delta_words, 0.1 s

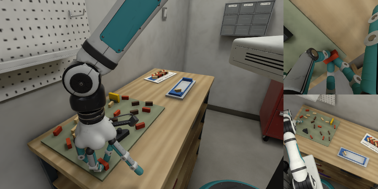R -124 356 301, 0 100 0, -64 0 -77, 13, tips 0 -15 147, 110 -36 132, 8 11 147, -8 11 147, -110 -36 132. Base. Camera 1207, -1 45 90, 100 3 0

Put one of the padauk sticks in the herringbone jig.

R right 1 down 2 tipaway 0 close 13t500504500i502500498m497496500r502497500l498500498 B500500500
